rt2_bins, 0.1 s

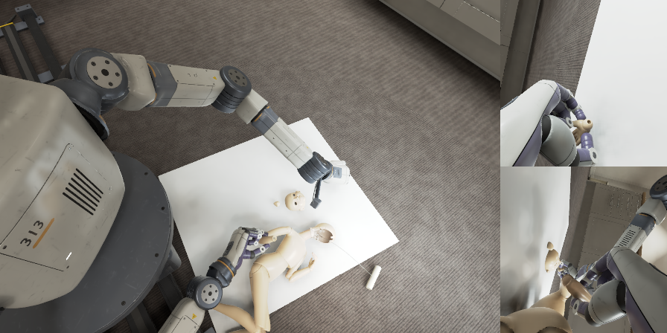R 440 132 105, 82 41 -41, -36 91 18, 7, tips 16 31 124, 15 61 126, 7 45 63, -10 43 56, -22 42 51. L 621 422 24, -7 40 -91, -99 -16 0, 10, tips 17 -25 106, 19 -56 108, 7 -44 66, -10 -41 59, -22 -41 54. Base. Camera 428 -81 908, -9 47 -88, 97 24 3

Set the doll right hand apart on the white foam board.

0 128 128 128 128 128 128 255 128 128 128 128 128 128 128 128 128 128 128 128 128 128 128 128 128 132 128 128 128 235 128 128 128 128 128 128 128 128 128 128 128 128 129 129 129 128 128 128
